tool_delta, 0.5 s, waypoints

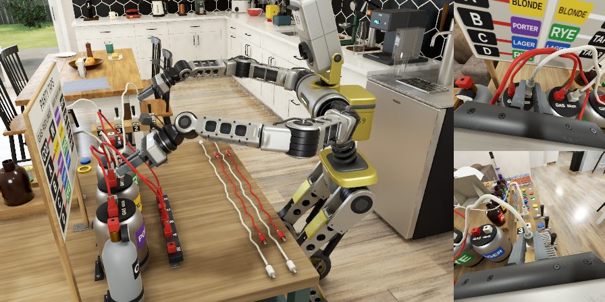R -367 472 1453, -86 48 -20, -27 -7 96, 16. L -284 467 834, -85 49 -21, -21 7 98, 16. Base. Camera 1535, -1 45 89, 100 2 0

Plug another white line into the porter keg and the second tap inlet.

R493500532496507511484 L493499541504508489484 B500500500
